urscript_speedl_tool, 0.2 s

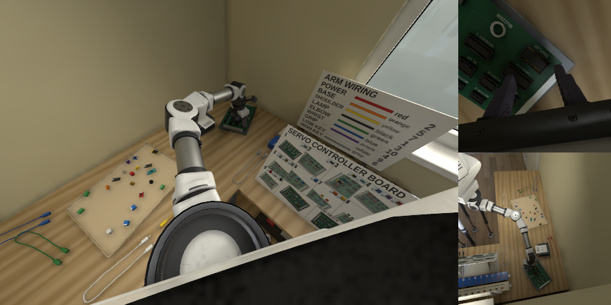R 71 626 661, 15 98 11, 54 1 -84, 54. Base. Head -15 55. Camera 688, 0 82 57, 100 0 0

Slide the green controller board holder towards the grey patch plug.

speedl(in_tool([-0.004, -0.050, 0.000, -0.21, -0.30, 1.42]), a=5)
rq_move(130)
set_base([0.000, 0.000, 0.00])
set_head([0.00, 0.00])
